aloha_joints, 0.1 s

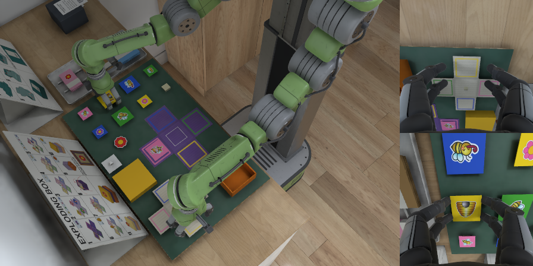R joints 15 0 47 48 38 -116 -66, 521 -312 893, 0 0 -100, 0 100 0, 54, tips 19 -36 147, 18 35 146, -18 35 146, -18 -35 146. L joints 4 13 34 54 136 125 -48, 574 229 932, 0 0 -100, 100 0 0, 76, tips 18 46 147, 18 -46 147, -18 -46 147, -18 46 147. Torso joints 829. Base. Camera 727 509 2085, -27 -37 -89, -77 64 -3
[0.066, 0.228, 0.589, 0.943, 2.375, 2.188, -0.834, 0.60, 0.018, 0.046, 0.147, 0.018, -0.046, 0.147, -0.018, -0.046, 0.147, -0.018, 0.046, 0.147, 0.254, -0.003, 0.815, 0.838, 0.671, -2.021, -1.153, 0.43, 0.019, -0.036, 0.147, 0.018, 0.035, 0.146, -0.018, 0.035, 0.146, -0.018, -0.035, 0.146, 0.829, 0.000, 0.000, 0.000]

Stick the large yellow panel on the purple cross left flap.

[0.067, 0.227, 0.589, 0.943, 2.375, 2.188, -0.835, 0.60, 0.018, 0.046, 0.146, 0.018, -0.046, 0.146, -0.018, -0.046, 0.146, -0.018, 0.046, 0.146, 0.244, -0.013, 0.828, 0.843, 0.676, -2.031, -1.137, 0.31, 0.019, -0.032, 0.146, 0.018, 0.028, 0.146, -0.018, 0.029, 0.146, -0.018, -0.029, 0.146, 0.829, 0.000, 0.000, 0.000]
